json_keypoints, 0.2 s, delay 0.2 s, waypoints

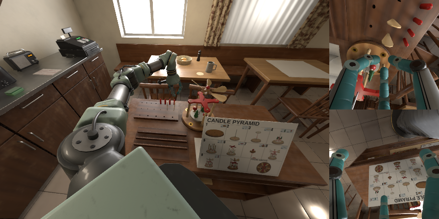R 402 -205 391, 0 0 -100, 0 100 0, 142, tips 0 -82 147, 71 41 147, -71 41 147. L 563 484 202, 12 -15 -98, 2 99 -15, 20, tips 0 18 146, 16 -9 146, -16 -9 146. Base. Head 48 44. Camera 81 62 668, 48 53 -70, 74 -67 0
{"right": {"points": [402.7, -204.4, 510.9, 402.5, -285.6, 390.9, 402.4, -123.5, 390.8], "thumb": [0.0, -81.8, 146.7], "index": [70.7, 40.8, 146.7], "middle": [-70.7, 40.8, 146.7]}, "left": {"points": [548.3, 502.2, 319.8, 563.6, 504.2, 199.1, 562.8, 464.7, 204.9], "thumb": [0.0, 17.8, 146.5], "index": [15.7, -8.9, 146.4], "middle": [-15.5, -9.0, 146.1]}, "base": [0.0, 0.0, 0.000], "head": [0.834, 0.775]}

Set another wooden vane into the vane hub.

{"right": {"points": [402.3, -203.9, 511.2, 402.2, -284.9, 391.2, 402.2, -122.8, 391.2]}, "left": {"points": [542.6, 507.9, 297.6, 543.2, 519.0, 176.5, 555.2, 482.0, 179.5], "thumb": [0.0, 18.5, 145.9], "index": [15.4, -8.9, 146.4], "middle": [-14.3, -8.8, 145.7]}, "base": [-0.1, -0.3, 0.000]}
